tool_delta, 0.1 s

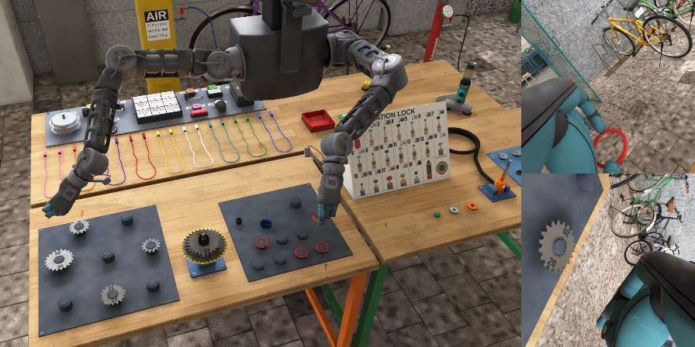R -650 1150 1135, -75 64 16, -9 13 -99, 0, tips 21 44 81, 18 48 125, 6 43 74, -10 40 66. L 192 1056 1025, -8 98 -19, 12 19 97, 23, tips 16 -20 107, 17 -72 108, 6 -45 62, -10 -43 56. Base. Camera 1303, 1 65 76, 100 -2 0

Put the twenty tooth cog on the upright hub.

R500495504504489476500t500500500i500500500m500500500 L500500500500500500485t500494498i501508497m500500500r500500500 B500500500
